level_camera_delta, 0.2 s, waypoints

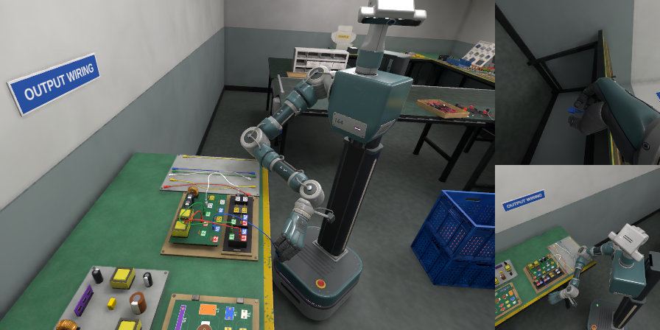R 134 686 550, -55 83 -8, -5 -13 -99, 9, tips 15 30 124, 15 64 125, 6 43 74, -10 40 66, -21 39 60. Base. Camera 1425, 3 54 84, 100 -5 0

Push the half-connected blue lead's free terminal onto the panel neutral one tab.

R498502500500500500493t500505500i500496500m500500500r500500500l500500500 B500500500
